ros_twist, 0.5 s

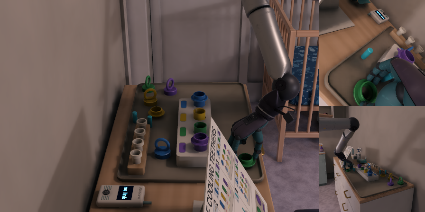R 443 233 32, -1 0 -100, 98 18 -1, 42, tips 15 18 125, 24 74 125, 6 75 126, -10 40 66, -21 39 59. Base. Camera 665 1368 839, 2 -87 -48, -100 0 -4

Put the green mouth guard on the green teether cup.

twist: {linear: {x: -0.001, y: 0.000, z: 0.001}, angular: {x: 0.00, y: 0.00, z: 0.00}}
gripper: {position: 0.021}
thumb: {thumb_x: 0.002, thumb_y: 0.031, thumb_z: -0.006}
index: {index_x: -0.002, index_y: -0.016, index_z: -0.002}
middle: {middle_x: 0.000, middle_y: -0.014, middle_z: -0.004}
ring: {ring_x: 0.000, ring_y: 0.000, ring_z: -0.006}
little: {little_x: 0.002, little_y: 0.000, little_z: -0.006}
cmd_vel: {linear: {x: 0.000, y: 0.000}, angular: {z: 0.000}}
